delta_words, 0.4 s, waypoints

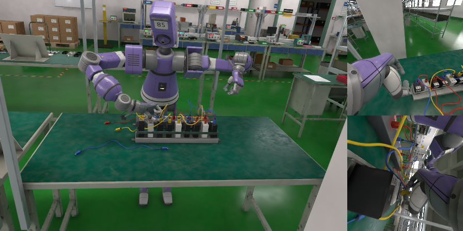R -19 570 1214, 79 45 -41, 49 -8 87, 1, tips 15 35 106, 19 57 110, 7 45 63, -10 44 56. L 317 430 1304, -45 89 -8, -24 -4 97, 9, tips 18 -30 106, 17 -65 108, 6 -43 74, -10 -40 66. Base. Camera 692, 3 40 91, 100 -7 0

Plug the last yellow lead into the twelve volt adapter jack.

R left 1 down 8 tipaway 0 close 1t505519488i504481486m500500500r500499500 L right 0 tipaway 0 open 1t500500500i500500500m500500500r500500500 B500500500
